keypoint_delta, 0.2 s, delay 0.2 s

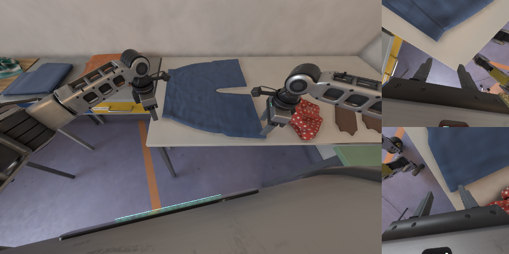R 282 424 281, 0 100 -1, 26 1 97, 61. L -157 423 347, -1 100 -1, 37 0 -93, 61. Base. Head -12 57. Camera 1329, 0 84 54, 100 0 0

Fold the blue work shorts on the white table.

R514517504521500506482499497 L524516534475501503524500502
